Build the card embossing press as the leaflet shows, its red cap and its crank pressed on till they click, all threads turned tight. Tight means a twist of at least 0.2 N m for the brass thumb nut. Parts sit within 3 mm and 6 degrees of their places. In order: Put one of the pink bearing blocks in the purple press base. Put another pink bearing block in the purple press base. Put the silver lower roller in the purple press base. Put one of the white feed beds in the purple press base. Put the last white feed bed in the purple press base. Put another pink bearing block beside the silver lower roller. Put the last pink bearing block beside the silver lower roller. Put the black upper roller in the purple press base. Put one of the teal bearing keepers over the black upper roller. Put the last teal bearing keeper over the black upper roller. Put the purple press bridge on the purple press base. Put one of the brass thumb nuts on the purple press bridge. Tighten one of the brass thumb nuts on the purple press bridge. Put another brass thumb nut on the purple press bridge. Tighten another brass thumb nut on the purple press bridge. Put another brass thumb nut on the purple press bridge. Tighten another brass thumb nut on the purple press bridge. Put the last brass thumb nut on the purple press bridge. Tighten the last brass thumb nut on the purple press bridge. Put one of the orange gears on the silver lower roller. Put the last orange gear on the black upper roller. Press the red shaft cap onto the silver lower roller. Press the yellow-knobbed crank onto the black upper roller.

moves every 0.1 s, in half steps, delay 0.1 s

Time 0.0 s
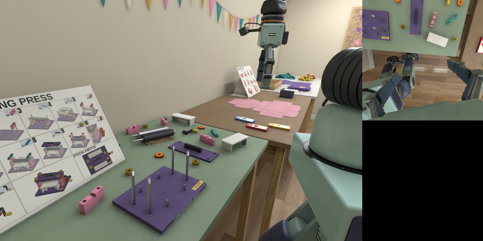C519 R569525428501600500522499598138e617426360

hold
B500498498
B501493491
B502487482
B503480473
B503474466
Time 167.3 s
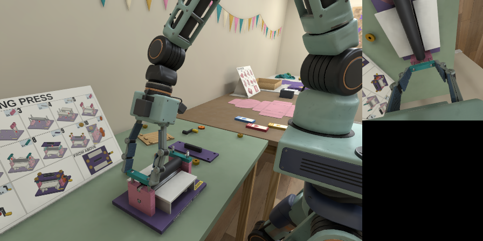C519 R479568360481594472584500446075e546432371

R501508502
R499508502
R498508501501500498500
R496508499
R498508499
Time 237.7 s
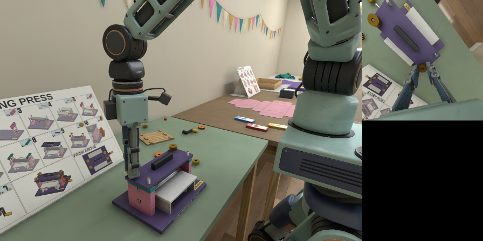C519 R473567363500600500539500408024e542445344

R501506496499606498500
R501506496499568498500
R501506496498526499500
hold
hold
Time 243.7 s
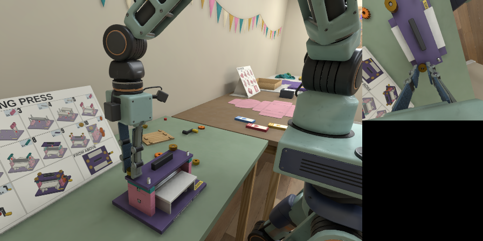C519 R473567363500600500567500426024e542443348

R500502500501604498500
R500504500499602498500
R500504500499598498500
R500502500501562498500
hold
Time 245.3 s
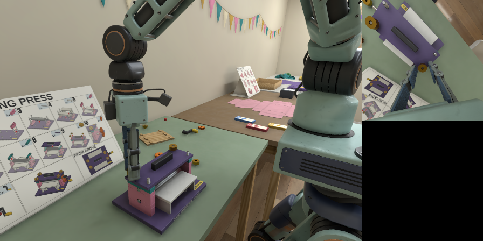C519 R473567363500600500554500416037e542446343

R500500500499390502500
R500498500499386502500
R500498500501388502500
R500500500501388502500
R500500500500390500500
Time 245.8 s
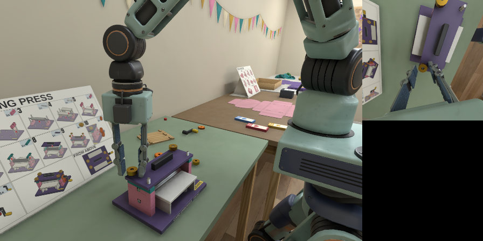C519 R473567363500600500600500504037e541441354

R499500502500388500500
R500500500500390500500
R500500500500390500500
R500500500500390500500
R500498500499388502500e498496527
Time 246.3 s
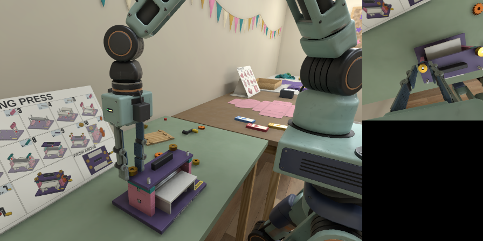C519 R473567363500600500547500588037e539439364

R500498500499390502500
R500500500502392501500
R499500502502390501500
R500500500500390500500
R500500500500388500500
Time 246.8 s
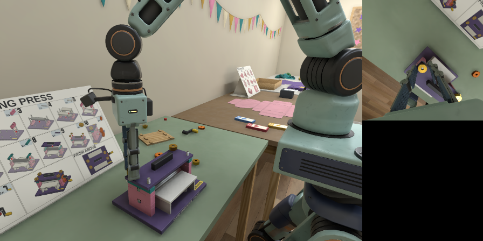C519 R473567363500600500448500586037e538438372

R500500500500388500500
R501500498500400500463
R500500500500442500500
R500500500500492500500
R500500500500548500500
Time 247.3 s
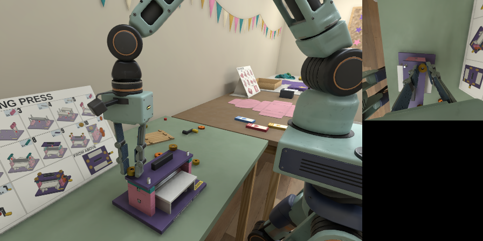C519 R473567363500600500403500524025e537438380

R499500502500586500500
R499500502500602500500
R500500500500604500500
R500500500500604500500
R500502500498606499500e505502464
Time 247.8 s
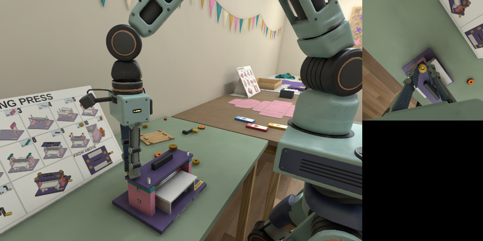C519 R473567363500600500451500587024e538438374

R500502500498604499500
R500502500498602499500
R500502500498604499500
R500502500498606499500
R500502500498604499500
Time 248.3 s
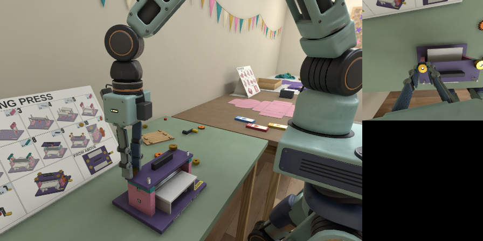C519 R473567363500600500553500585024e540439363

R500502500498602499500
R501502498498602499500
R501502498499604498500
R499502498499606498500e503512461
R499502498501604498500
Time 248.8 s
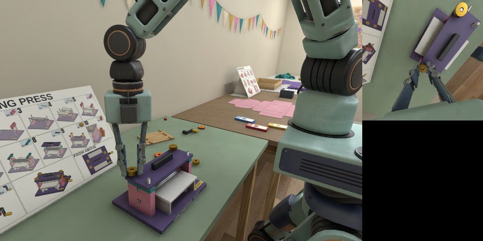C519 R473567364500600500599500514024e541440357

R499502498501604498500
R499502498501604498500
R498504499498606499500
R498504499498602499500
R498504499499604498500
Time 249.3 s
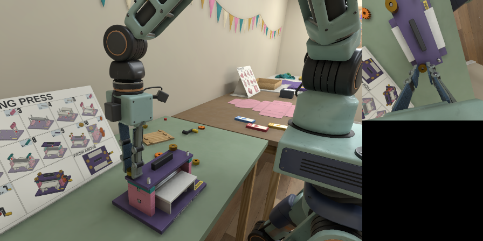C519 R473567364500600500567500426024e542443347

R498504499499602498500e502524459
R498504499499604498500
R498504499501598498500
R498504499500560500500
hold
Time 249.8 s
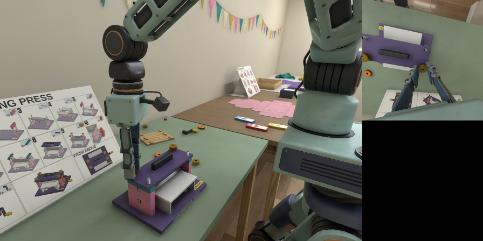C519 R473567363500600500483500402024e543449338

R498504501500502500500
hold
R498504501500496500513
R498504501500484500500
R498502499500464500500
R500500500500432500500
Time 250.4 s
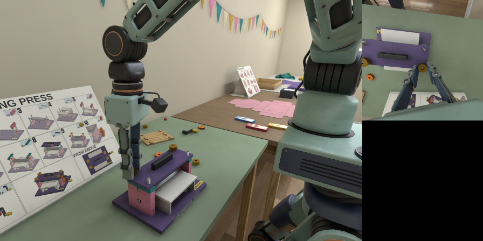C519 R473567363500600500483500401033e543450337

R500500500499404502500
R500500500499392502500
R502498501499390502500
R500498500502390501500
R500500500502388501500
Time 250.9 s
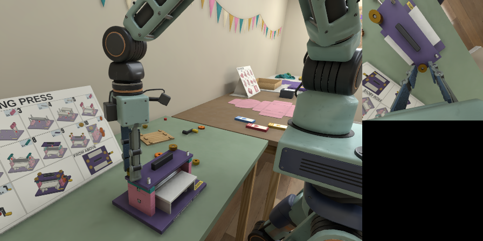C519 R473567363500600500562500421037e542444346

R500500500500390500500
R500498500499388502500e496488534
R500498500499390502500
R500500500500390500500
R499500502500388500500
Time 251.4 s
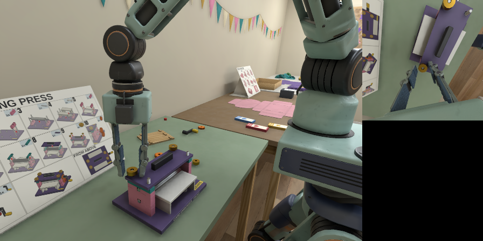C519 R473567363500600500599500514037e541441355

R500500500500388500500
R501500498499388502500
R500500500499390502500
R499500502500392500500
R500500500502390501500
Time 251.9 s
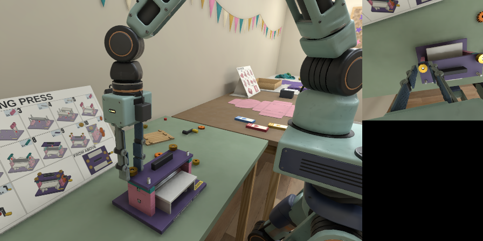C519 R473567363500600500537500593037e539438365

R500500500502388501500
R500498500500388500500e496498528
R500500500500390500500
R500500500500390500500
R500500500500390500500
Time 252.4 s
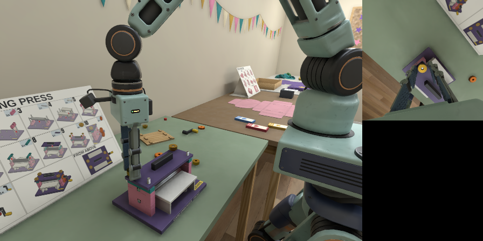C519 R473567363500600500439500579037e538438374

R500500500500398500463
R500500500500440500500
R500500500500494500500
R498500499499546502500
R498500499500586500500
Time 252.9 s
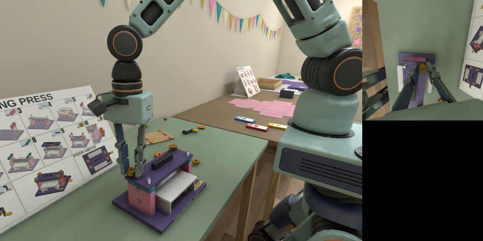C519 R473567363500600500404500527025e537438379

R498500499500602500500
R498500499500604500500
R498500499500604500500
R500500500500606500500e507502462
R500500500498606499500
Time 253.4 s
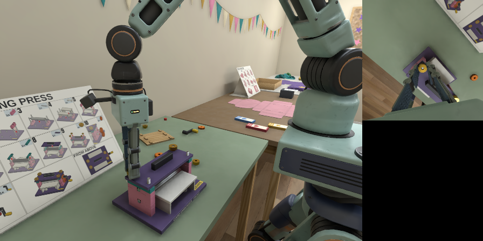C519 R473567363500600500459500591024e538438372

R500500500498604499500
R498500499498602499500
R498502499498604499500
R500502500500604500500
R500502500500604500500
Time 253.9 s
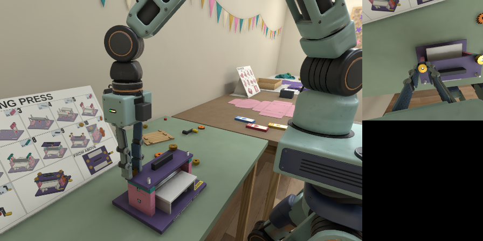C519 R473567363500600500553500585024e539439364

R500502500500604500500e505508462
R498502499500604500500
R498502499499604498500
R498502499499604498500
R498502499501604498500
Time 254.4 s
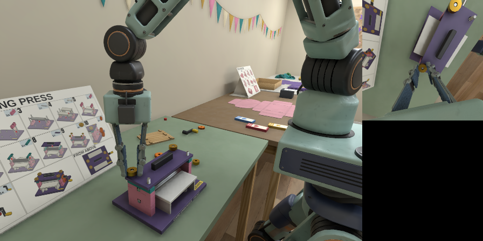C519 R473567363500600500600500504024e541441355

R498502499501602498500
R498502499501602498500e503518461
R498502499500604500500
R498502499498604499500
R498504499499604498500
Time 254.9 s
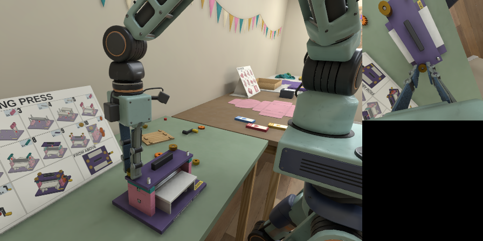C519 R473567363500600500560500420024e542445345

R498504499499604498500e502526461
R498504499500596500500
R498504499500562500500
hold
hold
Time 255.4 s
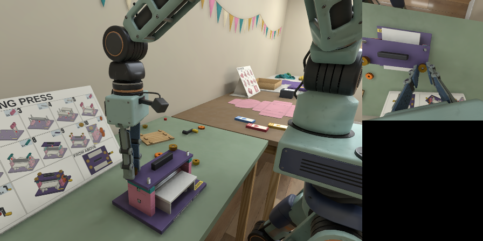C519 R473567363500600500480500402024e543450337

hold
R498502499500484500513
R498502499500464500500
R500502500500430500500
R502500501500402500500
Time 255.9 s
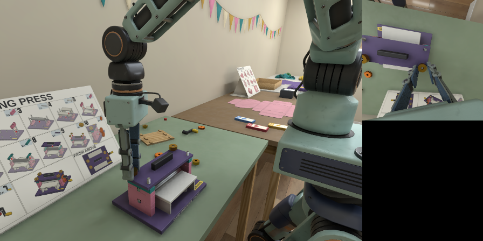C519 R473567363500600500490500400034e543449338

R501500502499390502500
R500500500499388502500
R500500500500388500500
R500498500500388500500
R500500500499388502500
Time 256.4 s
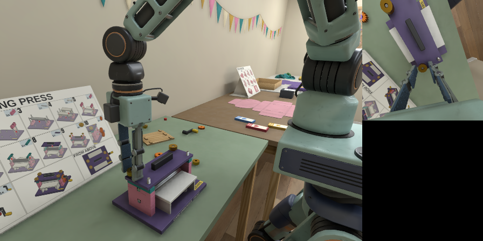C519 R473568363500600500584500445037e541443350

R500498500499390502500e497488530
R500500500500392500500
R500500500501390502500
R500500500499390502500
R500498500500390500500
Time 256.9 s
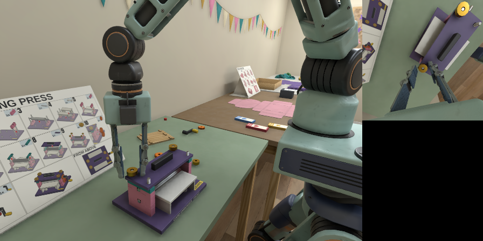C519 R473568363500600500594500534037e540440357

R500500500500390500500
R500500500500390500500
R500500500499390502500
R500498500499388502500
R502500501502388501500
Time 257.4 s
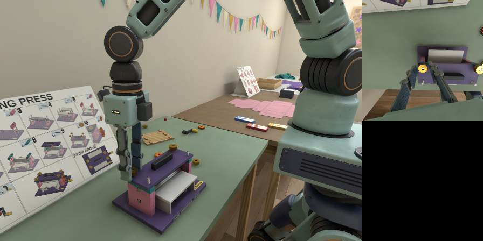C519 R473568363500600500518500598037e539438367

R500500500502390501500
R498500499500390500500
R500500500500390500500e494500527
R500500500500388500500
R500500500500398500463
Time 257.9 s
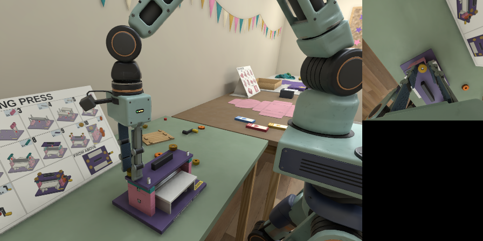C519 R473567363500600500424500565037e537438376

R499500502500442500500
R500500500500496500500
R501500498500548500500
R498500499500586500500
R498500499500604500500
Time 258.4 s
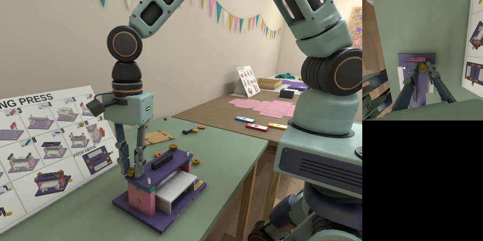C519 R473568363500600500407500538025e537438378

R498500499500606500500
R498500499500606500500
R498500499500606500500
R498500499500606500500e507502462
R498500499500606500500
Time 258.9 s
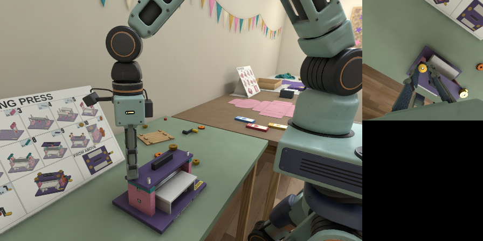C519 R473568363500600500480500598024e538438370

R498500499498608499500
R498500499498606499500
R498502499498606499500
R498502499500604500500
R498502499500604500500e506510460
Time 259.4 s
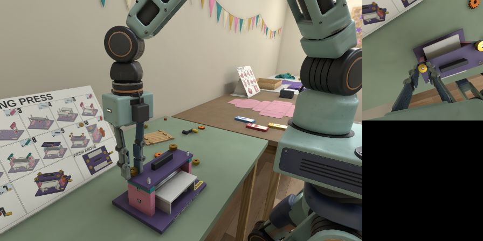C519 R473568363500600500571500570024e540439362

R498502499500606500500
R498502499501608498500
R498502499499608498500
R500502500499606498500
R500502500501604498500
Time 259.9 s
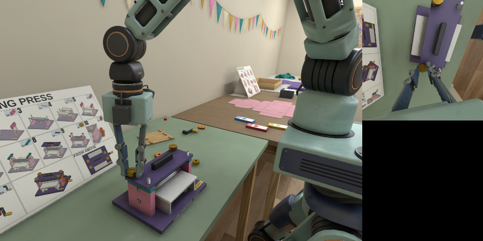C519 R473568363500600500598500479024e541442352

R500502500501604498500
R500502500499608498500e502522459
R500502500499606498500
R500502500501600498500
R500502500500564500500
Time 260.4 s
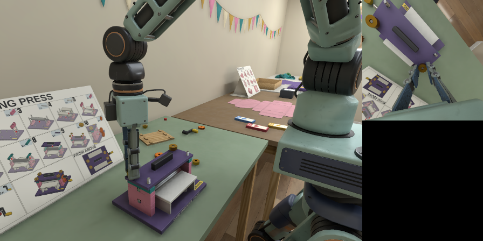C519 R473567363500600500538500407024e542446342

R500502500500524500500
hold
R500502500
R500502500500504500515
hold
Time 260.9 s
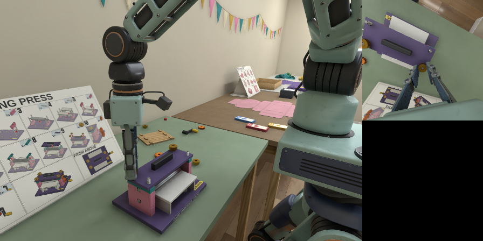C519 R473567363500600500512500401024e543448339

hold
hold
hold
hold
R500476500
R500454500500492500500
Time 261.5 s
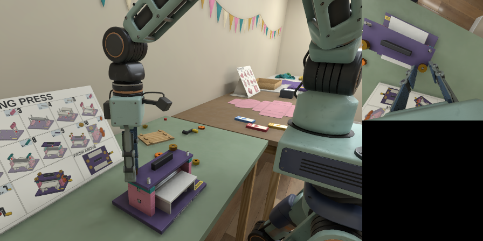C519 R473568363500600500510500401039e543448339

R500464500500454500500
R500488500500414500500
R499500502500394500500
R499498502500390500500
R500498500500388500500
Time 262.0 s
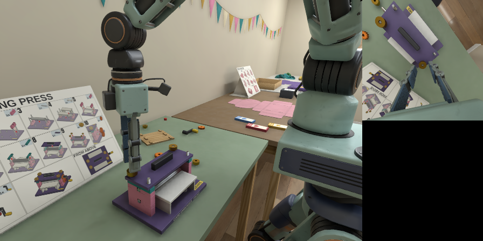C519 R473561363500600500559500419040e545442346

R498500499499390502500
R500500500499390502500e497488530
R500500500499388502500
R500500500500388500500
R500500500502388501500
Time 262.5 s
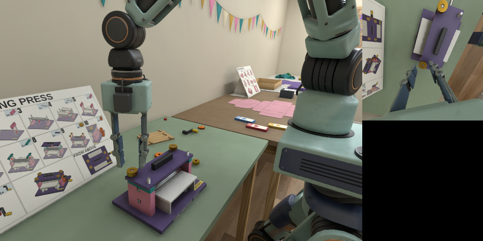C519 R473561363500600500600500509039e544438355

R500498500499392502500
R502498501499390502500
R499500502500388500500
R500500500502390501500
R500500500502390501500
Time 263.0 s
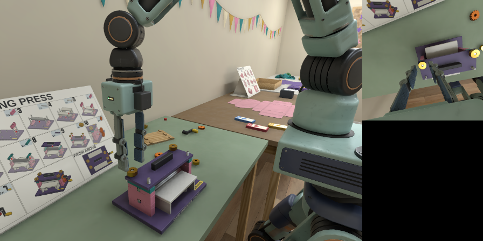C519 R473561364500600500542500591040e542436365

R502498501500398500505
R504494507500430500500
R510488516500464500500
R522482532500476500500
R531480549500474500500
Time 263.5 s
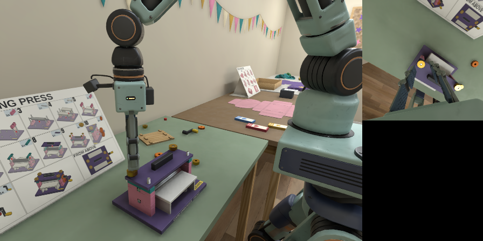C519 R474560365500600500470500595045e543434371

R540480562500468500500e537476530
R544484568500464500500e537476530
R544490570500462500500
R545494572500460500500
R544498568501462498500
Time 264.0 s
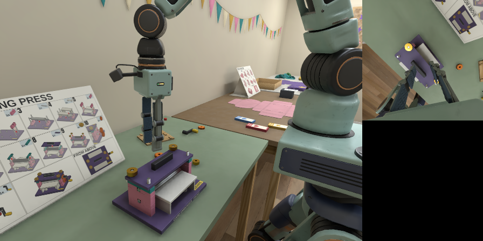C519 R484555381499600500442500582045e552428380

R544502568502462499500
R544510568502462499500
R546516568500462500500
R545522566500462500500
R544530562502462501500
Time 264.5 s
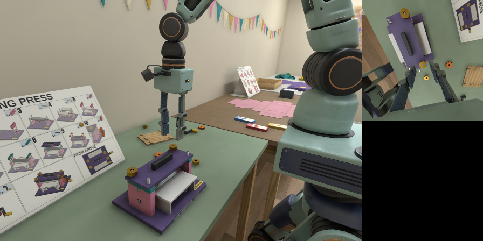C519 R498557401499600499415500553045e560425390

R544540555502460499500
R541546550502460499500
R540552546502462501500
R541556544500462500500
R535556536500464500500
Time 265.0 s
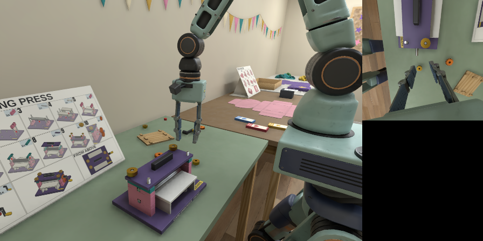C519 R509568414500600500403500523045e558426396

R529552530502468501500
R521540521502476501500
R510524514500486500500
R505512506501492498500
hold
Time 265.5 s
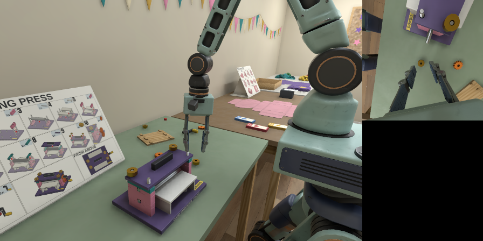C519 R516580421500600499400500498045e552431406

hold
hold
R502506501
R502514501
R504526499
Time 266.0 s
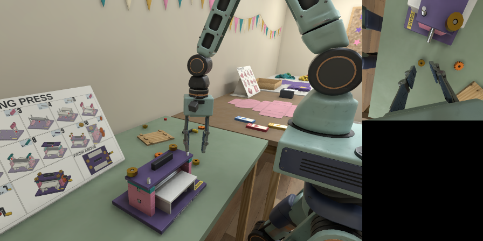C519 R516581421500600500400500496045e551431406

R506532500
R506538500
R502540499
R500532500
R500522500499502502460
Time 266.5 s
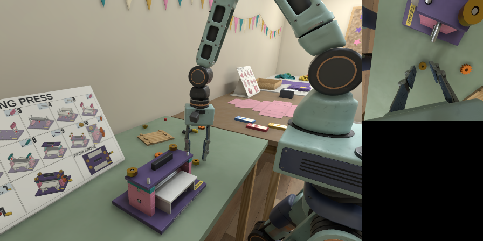C519 R517591421501600500400501496045e543438409

R500512500499502502460
R500504500500500500460
R500500500502500501465
hold
R500500500500500500500
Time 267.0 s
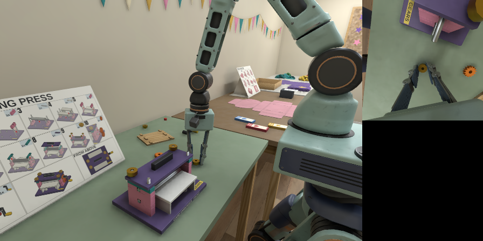C519 R517593421500600500400500497026e542439410

hold
hold
hold
R501484498
R501464498500498500500
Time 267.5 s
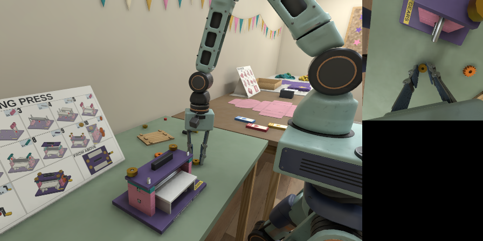C519 R517593421500600500400500497026e542439410

R499446491500488500500e542464473
R496434484500476500500
R494428477500466500500
R493428475501462498500
R492432472501462498500
